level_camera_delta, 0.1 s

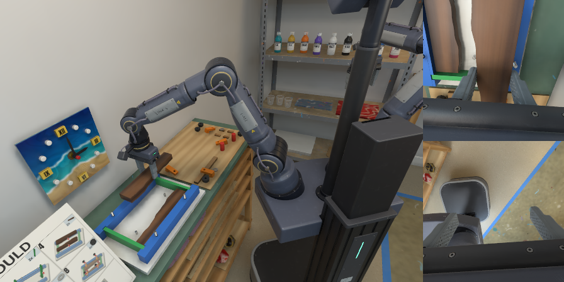R 628 455 1048, 0 100 0, 98 0 20, 110. L -279 595 693, 0 100 0, -88 0 47, 48. Base. Camera 1591, -4 56 83, 100 7 0

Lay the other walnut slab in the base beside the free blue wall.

R500500500 L481501451500500501490 B500500500
